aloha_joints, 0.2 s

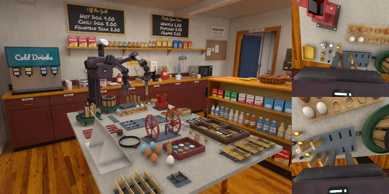R joints 102 -2 -117 98 -61 8 -140, 382 55 171, 0 -1 -100, -51 -86 0, 29. L joints 112 20 -128 71 -68 29 -63, 598 181 270, 0 0 -100, -39 -92 0, 10. Torso joints 856. Base. Camera 1692 -1689 621, -50 84 -22, 86 51 -1
[1.951, 0.355, -2.229, 1.243, -1.181, 0.500, -1.098, 0.09, 1.783, -0.030, -2.051, 1.711, -1.068, 0.140, -2.449, 0.26, 0.856, 0.000, 0.000, 0.000]

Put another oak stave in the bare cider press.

[1.950, 0.353, -2.229, 1.242, -1.181, 0.501, -1.097, 0.00, 1.772, -0.157, -2.023, 1.653, -1.071, 0.152, -2.472, 0.26, 0.856, 0.000, 0.000, 0.000]
